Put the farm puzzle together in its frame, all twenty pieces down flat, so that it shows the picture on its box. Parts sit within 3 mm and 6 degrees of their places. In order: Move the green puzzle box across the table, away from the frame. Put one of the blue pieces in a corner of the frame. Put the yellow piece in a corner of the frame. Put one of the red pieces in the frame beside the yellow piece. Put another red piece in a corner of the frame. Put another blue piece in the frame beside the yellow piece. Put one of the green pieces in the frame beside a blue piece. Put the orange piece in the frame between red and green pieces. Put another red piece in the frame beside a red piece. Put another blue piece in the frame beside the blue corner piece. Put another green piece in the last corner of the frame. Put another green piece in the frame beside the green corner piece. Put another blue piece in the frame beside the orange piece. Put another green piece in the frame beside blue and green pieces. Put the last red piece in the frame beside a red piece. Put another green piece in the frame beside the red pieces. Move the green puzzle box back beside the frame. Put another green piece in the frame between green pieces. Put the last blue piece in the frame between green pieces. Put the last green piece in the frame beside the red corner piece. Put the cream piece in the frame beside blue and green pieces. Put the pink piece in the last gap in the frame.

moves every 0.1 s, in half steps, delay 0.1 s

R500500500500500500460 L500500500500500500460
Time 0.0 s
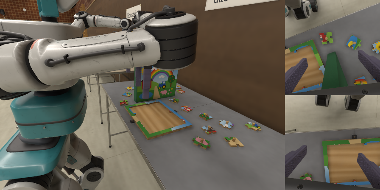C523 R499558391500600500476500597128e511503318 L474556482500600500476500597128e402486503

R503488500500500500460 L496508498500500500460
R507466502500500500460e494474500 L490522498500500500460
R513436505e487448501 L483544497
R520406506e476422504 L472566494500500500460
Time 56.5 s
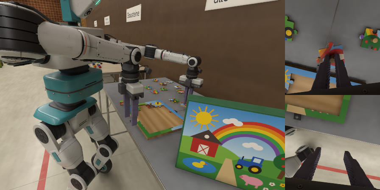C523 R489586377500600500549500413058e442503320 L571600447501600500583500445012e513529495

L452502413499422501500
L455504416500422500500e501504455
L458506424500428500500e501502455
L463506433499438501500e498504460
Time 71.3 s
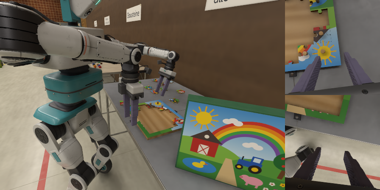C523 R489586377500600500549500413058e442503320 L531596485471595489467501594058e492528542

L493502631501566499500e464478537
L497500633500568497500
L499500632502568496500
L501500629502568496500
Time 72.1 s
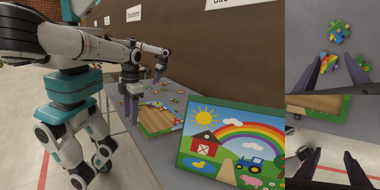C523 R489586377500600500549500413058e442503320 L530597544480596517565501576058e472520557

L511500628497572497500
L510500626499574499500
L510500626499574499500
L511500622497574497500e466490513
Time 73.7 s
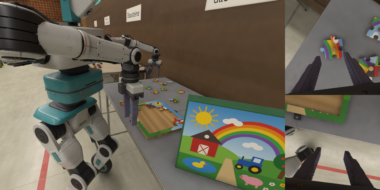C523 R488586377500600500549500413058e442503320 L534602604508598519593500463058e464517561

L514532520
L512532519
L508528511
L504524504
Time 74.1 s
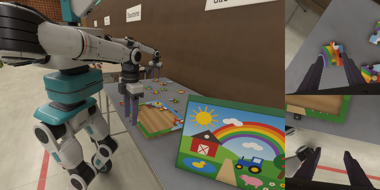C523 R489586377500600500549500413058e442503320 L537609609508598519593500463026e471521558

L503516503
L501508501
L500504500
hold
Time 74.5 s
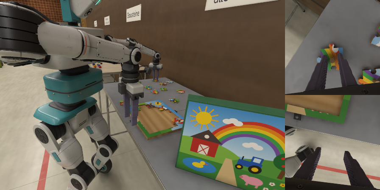C523 R489586377500600500549500413058e442503320 L537612609508598519593500463025e472522557

hold
L500500500500500500475
hold
hold
hold
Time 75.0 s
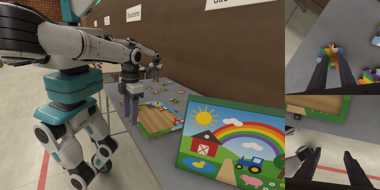C523 R489586377500600500549500413058e442503320 L537612609508598519593500463013e472522557

hold
hold
L500480500
L500460497
L499446484500498500500
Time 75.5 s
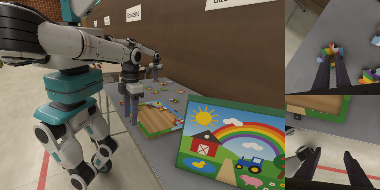C523 R489586377500600500549500413058e442503320 L537609609508598520593500463012e470521558

L499442467500494500500
L501456443500490500500
L502474421499488501500
L502488401499484501500
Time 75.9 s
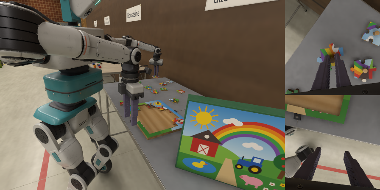C523 R488586377500600500549500413058e442503320 L538598599507598520595500468012e463516561

L501498388499482501500
L503502381499482501500
L503502378497482500500
L501500380497482500500
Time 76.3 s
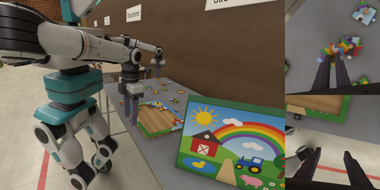C523 R488586377500600500549500413058e442503320 L538597574505598521598500481012e462516562

L501500380499482501500
L501502380499480501500
L503502381499480501500
L503502381499482501500
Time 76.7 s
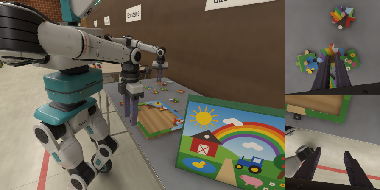C523 R489586377500600500549500413058e442503320 L539597547502598521600499495012e470519559

L503500381499482501500
L503500381500482500500e560516465
L501500380500482500500e563512456
L503500381500482500500
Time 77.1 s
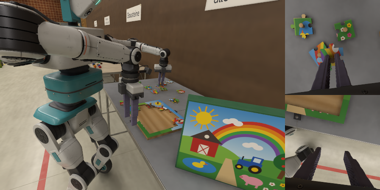C523 R489586377500600500549500413058e442503321 L539597521499598521600499509012e483523550

L501502383499482501500
L503500381497480500500
L501500380499480499500
L503500381500482500500e557512423
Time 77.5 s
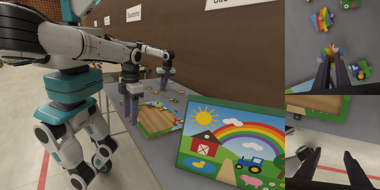C523 R489586377500600500549500413058e442503321 L540597494495598520597500524012e497528536

L503502381500484500500
L503502381499482499500
L501504383499482499500
L502506393497484500500
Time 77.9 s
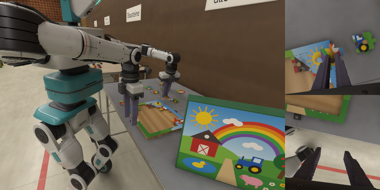C523 R489586377500600500549500413058e442503321 L541598467493598520593499537012e508531516

L504510405499486499500
L502516424499488499500
L501520441500492500500
L502518462500496500500
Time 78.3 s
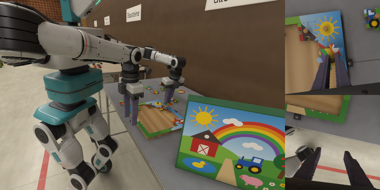C523 R489586377500600500549500413058e442503320 L541600448490598519589500547012e512533499

L500516477499498499500e503500480
L500520489499498499500
L500522497
L500520500
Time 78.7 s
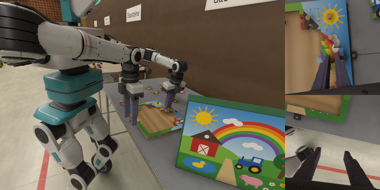C523 R488586377500600500549500413058e442503320 L541605443490598519588499548012e512535496

L501512501
hold
L500500500
hold
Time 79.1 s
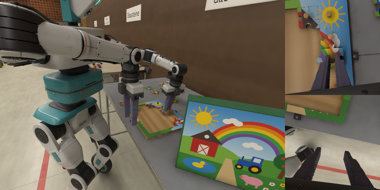C523 R489586377500600500549500413058e442503320 L541607443490598519588499548012e512535496

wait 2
L500502500
L500504500
L500506500
L500508500
L500510500
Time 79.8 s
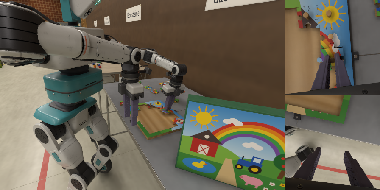C523 R489586377500600500549500413058e442503320 L541608443490598519588499548012e512536496

L500512500
L499512501
L499508499
L500502500
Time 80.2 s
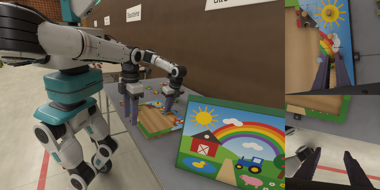C523 R489586377500600500549500413058e442503320 L541610443490598519588499548012e511537496

L500500500500500500518
hold
hold
hold
hold
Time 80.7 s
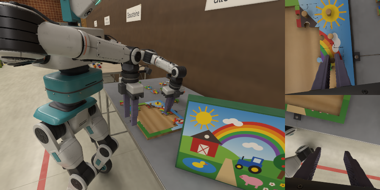C523 R489586377500600500549500413058e442503320 L541610443490598519588499548030e511537496

hold
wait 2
L500474500
L499450501500498500528
L497444514499492499500
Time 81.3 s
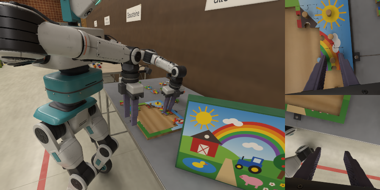C523 R489586377500600500549500413058e442503320 L541606443490598518587499548030e512535497

L495452535497484500500
L490468559497472500500
L487482579496460498500
L485494600494450497500e464490612
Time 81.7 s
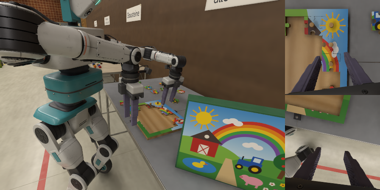C523 R489586377500600500549500413058e442503320 L539597453489598515578499562058e509532512

L483500616494442494500
L485500620496440493500
L487500620497440494500
L489500621497442494500
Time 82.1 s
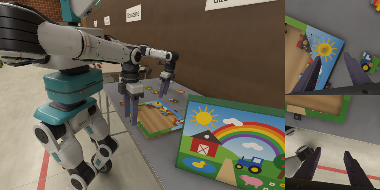C523 R488586377500600500549500413058e442503320 L536597479490599506543499590058e496529538

L492500621497442494500
L492502621499442493500
L490502620500444492500
L493504612502448493500
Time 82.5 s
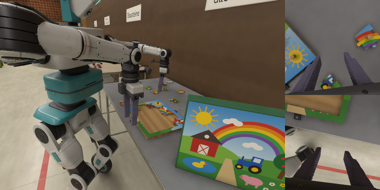C523 R489586377500600500549500413058e442503320 L534597506495600500499500600058e477522555

L495508599500456494500
L495514579502466496500
L496516562503474497500
L498514541501482499500
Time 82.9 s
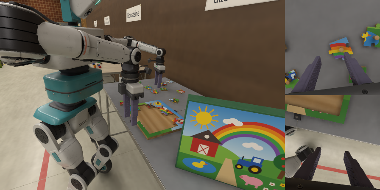C523 R488586377500600500549500413058e442503320 L532599526499600500468500595058e467517560

L499512525501488499500
L500508511
hold
hold
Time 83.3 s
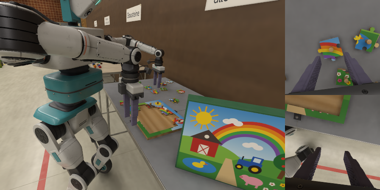C523 R489586377500600500549500413058e442503320 L532602531500600500461500592058e465516560

L493512496500500500467
L487524493
L487532493
L487534493
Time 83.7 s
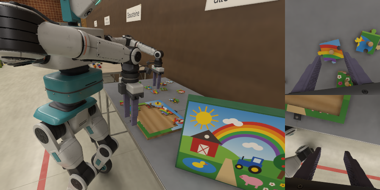C523 R489586377500600500549500413058e442503320 L530605530500600500461500592058e465517560

L492532494
L497526497
L499516499
L499508499
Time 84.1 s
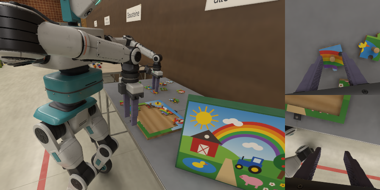C523 R489586377500600500549500413058e442503320 L529612529500600500461500592027e466517560

L500504500
hold
hold
L500500500500500500475
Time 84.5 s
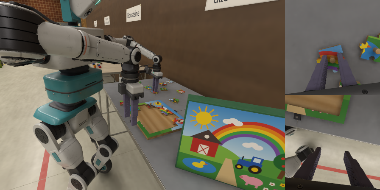C523 R489586377500600500549500413058e442503320 L529612529500600500461500592025e466517560

hold
hold
hold
hold
hold
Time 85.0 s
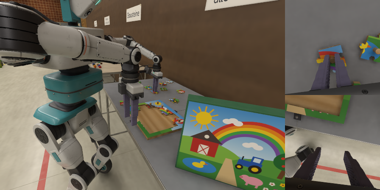C523 R489586377500600500549500413058e442503320 L529612529500600500461500592012e466517560

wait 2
L500480500
L500460497500502500500
L500448489500510500500
L503444477500522500500
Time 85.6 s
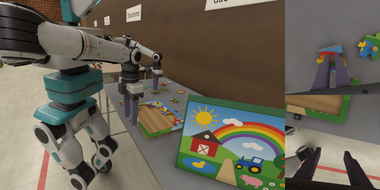C523 R488586377500600500549500413058e442503320 L529605528500600500464500593012e465516561

L508456459500538500500
L511472442500552500500
L514488428501566501500
L516496418500574500500
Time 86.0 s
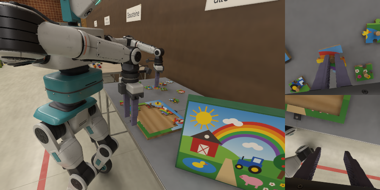C523 R488586377500600500549500413058e442503320 L531598516500600500503500600012e471519558

L516500415500578500500
L516500415500578500500e557520464
L517500414500578500500
L517498414499578499500
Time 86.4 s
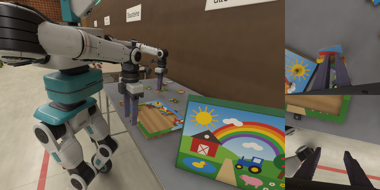C523 R489586377500600500549500413058e442503320 L535598497500600501560500580012e483524550

L515502414499578499500
L516500415500578500500
L516500415500578500500
L516500415499578499500
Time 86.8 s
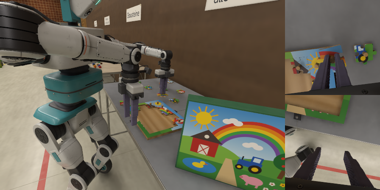C523 R489586377500600500549500413058e442503320 L539598477500600500595500532012e495529538

L515500414499578499500
L515500414500578500500e545506429
L516500415501580499500e541502427
L517500414499580499500e536502427
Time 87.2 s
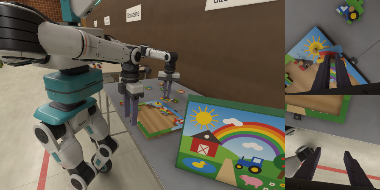C523 R489586377500600500549500413058e442503321 L542598458500600501596500471012e505531523

L517502414499578499500
L515504417499576499500
L514508423499572499500
L513512432499564499500
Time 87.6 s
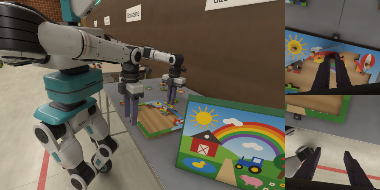C523 R489586377500600500549500413058e442503321 L546599440500600500563500423012e511532506

L510516446499550499500
L508518459499538499500
L506518472499526499500
L503516483499516499500
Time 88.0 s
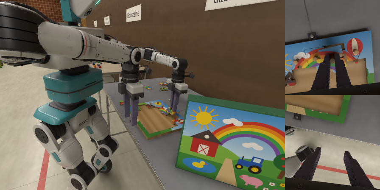C523 R489586377500600500549500413058e442503321 L548603430500600500537500407012e512534496

L502518493
L500522497500502500500
L500518500
L500512500
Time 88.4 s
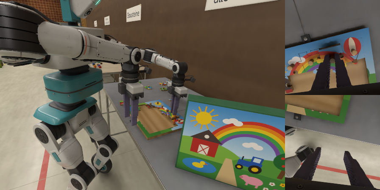C523 R489586377500600500549500413058e442503320 L548607429500600500533500406012e512536495

hold
hold
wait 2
L499502501
L499504501
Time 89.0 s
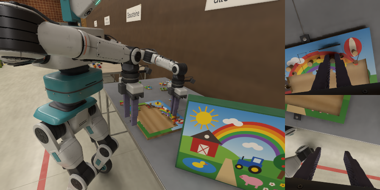C523 R489586377500600500549500413058e442503320 L548608429501600500533500406012e512536495

L500506500
L500508500
L500510500
L500510500
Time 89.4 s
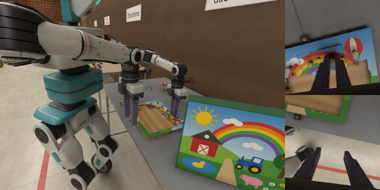C523 R489586377500600500549500413058e442503320 L548610429500600500533500406012e512537495

L500510500
L500508500
hold
L500500500500500500518
hold
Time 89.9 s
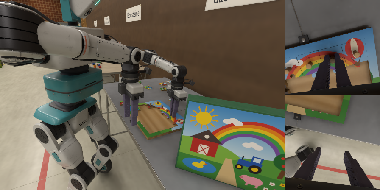C523 R488586377500600500549500413058e442503320 L548611429501600500533500406012e511537495

hold
hold
hold
hold
L500474500
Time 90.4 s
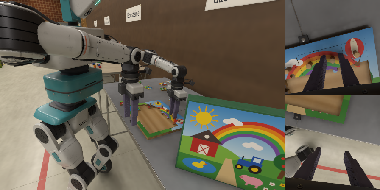C523 R489586377500600500549500413058e442503320 L548611429501600500533500406030e511537495

L501450501500500500528e506474506
L503444514500496500500e505468517
L501452533500492500500
L504466557501486499500
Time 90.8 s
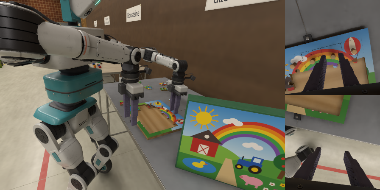C523 R488586377500600500549500413058e442503320 L548601432501600500535499406038e512532500

L507480577503480497500
L506490596503476497500
L507498612503474497500
L509500616503472497500
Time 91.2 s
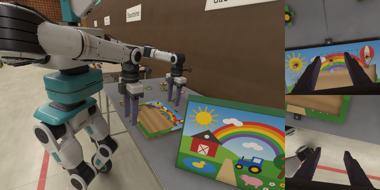C523 R489586377500600500549500413058e442503320 L549597450503600501550500413058e508530517

L509500616503472497500
L507500618503472497500e462486573
L507500618503472497500e457480571
L506500616504472499500
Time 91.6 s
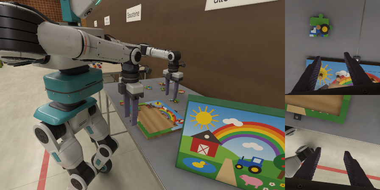C523 R489586377500600500549500413058e442503320 L551597477506600504568499426058e499527534

L506500616504472499500
L506500616504472499500
L506500616506472497500
L504500618506472497500
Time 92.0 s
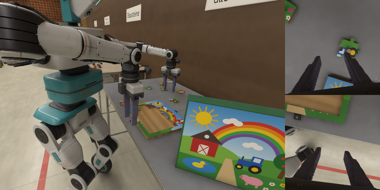C523 R488586377500600500549500413058e442503320 L552597503506600508582500443058e489525545

L504500618506472497500
L504500618504472499500
L503500616504472499500
L503500616506472497500
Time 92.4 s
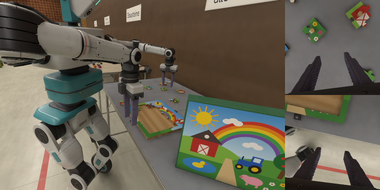C523 R488586377500600500549500413058e442503320 L553597526505599512592500460058e482523551

L502500617506472497500
L502500617506472497500
L502502615506474497500
L501506605506476500500
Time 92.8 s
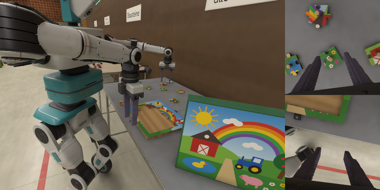C523 R488586377500600500549500413058e442503320 L553597556503599517599500483058e477522554

L501508593506478500500
L500512575504482499500
L500516555504486499500
L502514537503492500500
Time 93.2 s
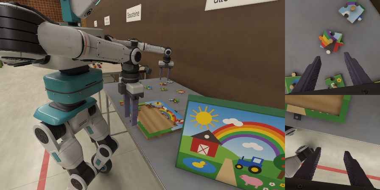C523 R489586377500600500549500413058e442503320 L553599575500598519600500499058e479523553

L501510524503494500500
L500506511
hold
hold
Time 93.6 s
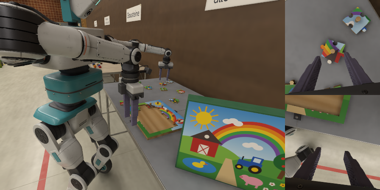C523 R489586377500600500549500413058e442503320 L553601579499598521600500503058e480524552

L501512507500500500467
L502524517e511502492
L502532520
L501532516
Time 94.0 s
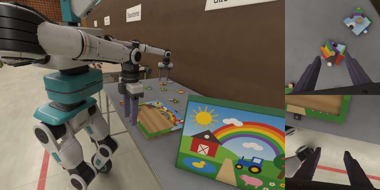C523 R489586377500600500549500413058e442503320 L553604581499598521600500503051e482525551

L500530511
L500524506
L501516501
L500508500
